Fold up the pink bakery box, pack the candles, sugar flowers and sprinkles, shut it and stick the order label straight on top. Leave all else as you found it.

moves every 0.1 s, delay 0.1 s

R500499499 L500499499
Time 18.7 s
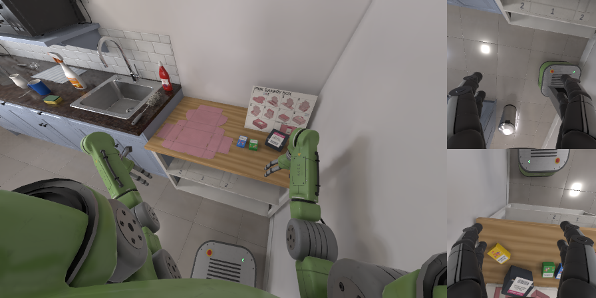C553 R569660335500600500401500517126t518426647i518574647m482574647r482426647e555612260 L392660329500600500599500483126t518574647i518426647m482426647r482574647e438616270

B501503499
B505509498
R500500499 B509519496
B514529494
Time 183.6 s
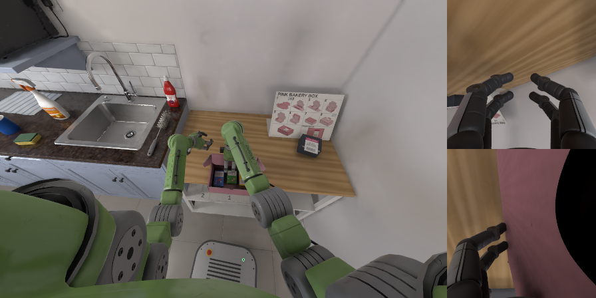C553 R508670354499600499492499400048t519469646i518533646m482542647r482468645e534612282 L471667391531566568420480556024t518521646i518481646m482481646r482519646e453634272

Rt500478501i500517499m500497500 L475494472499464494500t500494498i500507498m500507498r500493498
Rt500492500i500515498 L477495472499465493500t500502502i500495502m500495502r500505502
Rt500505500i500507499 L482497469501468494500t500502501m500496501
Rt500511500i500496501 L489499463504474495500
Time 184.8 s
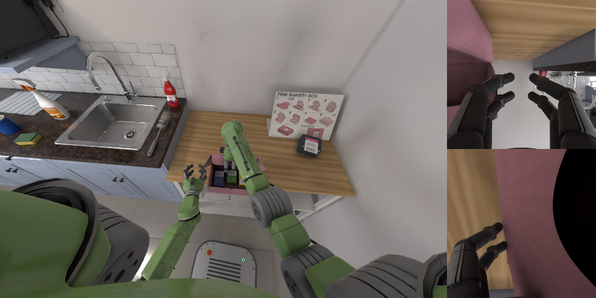C553 R508670355499600499491499400066t519461647i518544647m482539647r482467645e534612283 L466667341497525597400495498024t518520647i518480647m482480646r482520647e434632214

L532501486505515500500
L527501494502513500500
L520501498500510500500
L514501498500507500500
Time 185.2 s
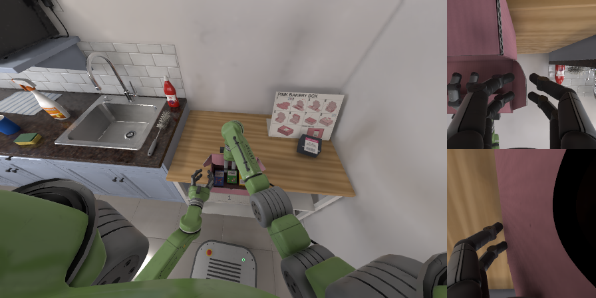C553 R508670354499600499491499400066t519461647i518544647m482539647r482467645e534612283 L477667338514521597401495516024t518520647i518480647m482480646r482520647e430632214

L510500498500505500500
L506500499500503500500
hold
hold
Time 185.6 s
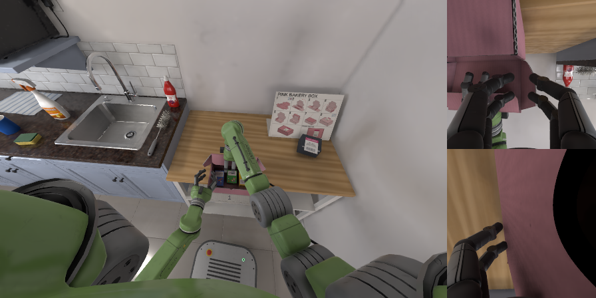C553 R508670354499600499491499400066t519461647i518544647m482539647r482467645e534612283 L480667337519521596402495520024t518520647i518480647m482480646r482520647e430632214

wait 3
L501501501
L501501502
hold
hold
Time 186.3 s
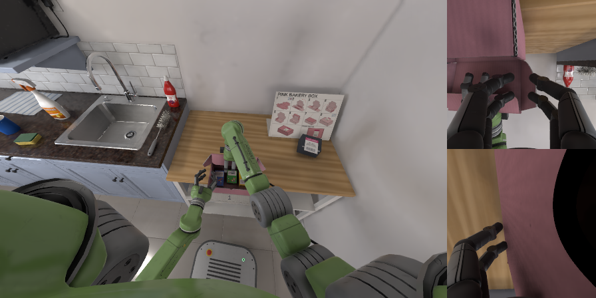C553 R508670354499600499491499400066t519461647i518544647m482539647r482467645e534612283 L480667338519521596402495520024t518520647i518480647m482480646r482520647e431632214

hold
L495499502497501501500
L490496505495501501500
L488492506495501501500
L489493505495501501500
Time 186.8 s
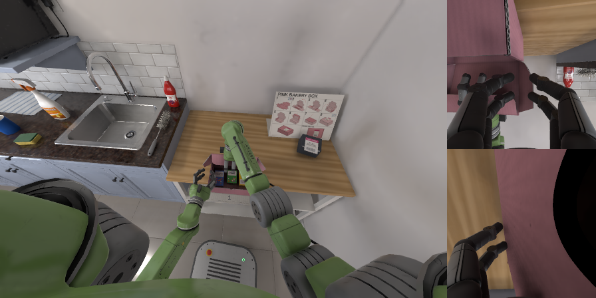C553 R508670354499600499491499400066t519461647i518544647m482539647r482467645e534612283 L477666339519525595402495521024t518520647i518480647m482480646r482520647e437628211

Re500502501 L491493509e522475504
L499497519e516494514
L506503528e510512524
Re500502501 L513508531e506521528
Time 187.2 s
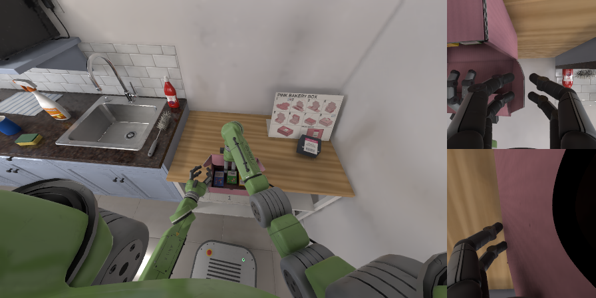C553 R508671355499600499491499400066t519461647i518544647m482539647r482467645e534613283 L475666344520529594403495522024t518520647i518480647m482480646r482520647e443626217

L514506528
L510503516
hold
hold
